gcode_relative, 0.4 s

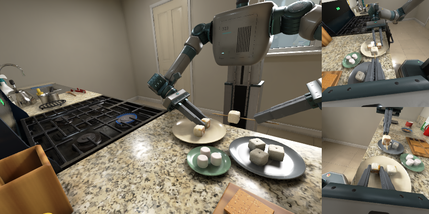R 601 50 27, -8 81 -57, 100 10 0, 32. L 614 235 96, 8 -82 -57, -100 -10 0, 2. Camera 1071 296 308, -66 -66 -36, -67 73 -11

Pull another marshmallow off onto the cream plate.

T1 G91 G1 X0.1 Y-0.2 Z-0.5 A-0.1 B-0.4 C-0.1 S43.2
T2 G91 G1 X0.0 Y0.0 Z0.0 A0.0 B0.0 C0.0 S0.0
